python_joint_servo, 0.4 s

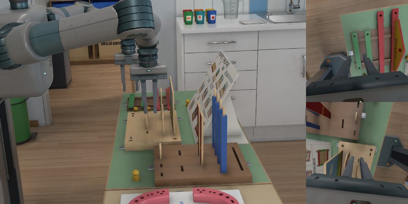R joints 106 24 -113 118 -84 69 1, 497 -66 111, 0 1 -100, -100 0 0, 23. L joints 91 79 -105 132 81 -80 -37, 409 411 55, 0 0 -100, 100 0 0, 46. Torso joints 656. Base. Camera 501 -1658 660, 0 95 -31, 100 -2 -4
right.servo_j([1.853, 0.420, -1.966, 2.067, -1.474, 1.198, 0.013])
right.gripper.move(0.023)
left.servo_j([1.591, 1.383, -1.831, 2.298, 1.407, -1.389, -0.644])
left.gripper.move(0.046)
torso.move(0.656)
base.move(0.000, 0.000, 0.000)

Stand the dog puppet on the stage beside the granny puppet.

right.servo_j([1.861, 0.659, -2.048, 2.097, -1.519, 1.196, -0.191])
right.gripper.move(0.029)
left.servo_j([1.590, 1.384, -1.832, 2.297, 1.406, -1.388, -0.645])
